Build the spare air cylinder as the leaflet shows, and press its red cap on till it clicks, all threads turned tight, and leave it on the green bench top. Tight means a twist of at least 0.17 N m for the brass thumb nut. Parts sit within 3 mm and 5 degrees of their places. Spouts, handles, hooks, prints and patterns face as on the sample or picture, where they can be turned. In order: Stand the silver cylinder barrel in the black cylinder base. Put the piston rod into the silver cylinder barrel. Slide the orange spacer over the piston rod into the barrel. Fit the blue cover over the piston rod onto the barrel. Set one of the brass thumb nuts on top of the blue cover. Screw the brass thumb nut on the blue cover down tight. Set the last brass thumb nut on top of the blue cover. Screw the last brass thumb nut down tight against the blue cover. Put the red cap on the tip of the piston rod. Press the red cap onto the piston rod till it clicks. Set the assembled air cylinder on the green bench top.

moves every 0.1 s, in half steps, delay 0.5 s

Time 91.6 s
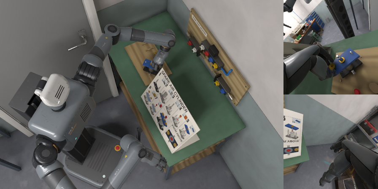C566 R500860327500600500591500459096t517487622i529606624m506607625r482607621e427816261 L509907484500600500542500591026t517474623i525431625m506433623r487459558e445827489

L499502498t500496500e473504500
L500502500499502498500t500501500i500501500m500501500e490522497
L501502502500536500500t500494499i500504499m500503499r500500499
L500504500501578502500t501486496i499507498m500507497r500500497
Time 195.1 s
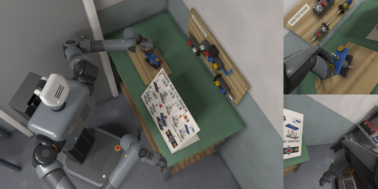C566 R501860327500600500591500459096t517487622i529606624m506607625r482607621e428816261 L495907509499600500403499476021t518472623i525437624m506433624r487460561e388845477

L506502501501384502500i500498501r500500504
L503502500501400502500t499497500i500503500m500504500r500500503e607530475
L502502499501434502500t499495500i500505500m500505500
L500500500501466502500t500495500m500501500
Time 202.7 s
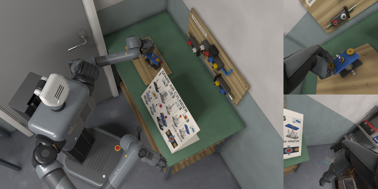C566 R500860327500600501591500459096t517487622i529606624m506607625r482607621e428816261 L495907509499600500418500442016t518468623i525434625m506436624r487459557e393866461

L499496498500480500500t500501500i500498500m500497500
L499498498498442501500t500502500i500497500m500497500e491544460
L502498499498412501500t500503500i500497500m500497500
L503498498500396500500
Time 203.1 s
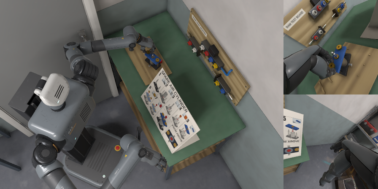C566 R500860327500600500591500459096t517487622i529606624m506607625r482607621e428816261 L495907509500600500400500499018t517469623i525434625m506436624r486458557e389847476

L503500498500390500500t500503500m500499500r500501503
L504500499500386500500i500501500r500501505
L504500499501386502500t500502500i500501500r500501506
L503502500501386502500r500500505
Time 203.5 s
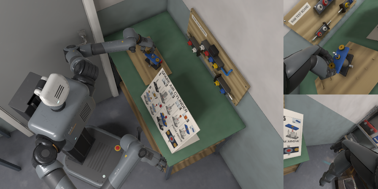C566 R500860327500600500591500459096t517487622i529606624m506607625r482607621e428816261 L494907509499600500404499473023t518471623i526431625m506432624r487459558e388850473

L503502500501390502500t499498500i500502500m500502500r500500504
L503502500502420503500t499496500i499505500m500505500r500500503
L502502499502456503500i499505500
L500500500501488502500t500499500i500502500m500502500
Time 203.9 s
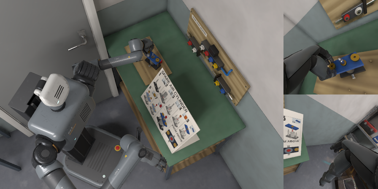C566 R500860327500600500591500459096t517487622i529606624m506607625r482607621e428816261 L495906509500600499455499411027t517474623i526430625m506431624r487460561e397869458

L497498500500512500500t501493499i500504499m500503499r500500499e483496510
L497500500500552500500t502483495i499508497m500508497r500500497
L497502500500590500500t503475491i499513496m500511495
L496500498500610500500t502478492i499510497m500509496r500500497e390458535
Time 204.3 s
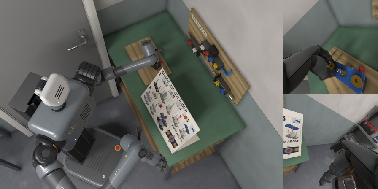C566 R501861327500600500591500459096t517487622i529606624m506607625r482607621e427816261 L496907509500600500520500402022t517472623i525434625m506434624r487460566e418878449

L496500501500614500500i499511497m500509497r500500497
L496500501499614498500t501482494i499511497r500500497
L497498502499612498500t501483494m500508497r500500497
L497498502499610498500t500485495i499510497r500500497
